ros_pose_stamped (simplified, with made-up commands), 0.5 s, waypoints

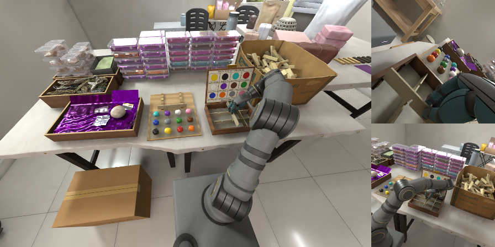R 426 -158 61, 1 12 -99, 2 99 12, 0, tips 12 36 104, 19 45 105, 5 45 105. Base. Camera 15 148 525, 62 -9 -78, -14 -99 0
pose: {position: {x: 0.4260, y: -0.1584, z: 0.0615}, orientation: {x: 0.010, y: 0.998, z: 0.061, w: 0.005}}
gripper: {position: 0.0000}
thumb: {thumb_x: 0.0122, thumb_y: 0.0364, thumb_z: 0.1038}
index: {index_x: 0.0193, index_y: 0.0453, index_z: 0.1050}
middle: {middle_x: 0.0050, middle_y: 0.0454, middle_z: 0.1045}
base: {forward: 0.0000, left: 0.0000, turn_left: 0.000}

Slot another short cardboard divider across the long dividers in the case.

pose: {position: {x: 0.4257, y: -0.1582, z: 0.0509}, orientation: {x: 0.010, y: 0.998, z: 0.061, w: 0.005}}
gripper: {position: 0.0005}
thumb: {thumb_x: 0.0187, thumb_y: 0.0725, thumb_z: 0.0793}
index: {index_x: 0.0148, index_y: 0.0258, index_z: 0.0949}
middle: {middle_x: 0.0036, middle_y: 0.0266, middle_z: 0.0918}
base: {forward: -0.0001, left: -0.0010, turn_left: 0.000}
